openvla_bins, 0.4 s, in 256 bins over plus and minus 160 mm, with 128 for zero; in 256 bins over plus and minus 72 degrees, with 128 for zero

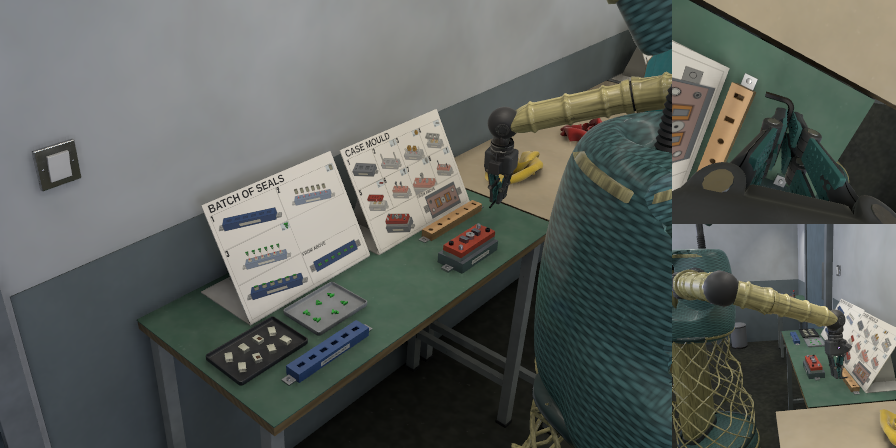R 468 -86 2079, 7 81 58, 82 29 -49, 6. Base. Camera 1058, 0 -86 -50

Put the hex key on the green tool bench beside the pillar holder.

140 150 163 120 135 138 0 128 128 128
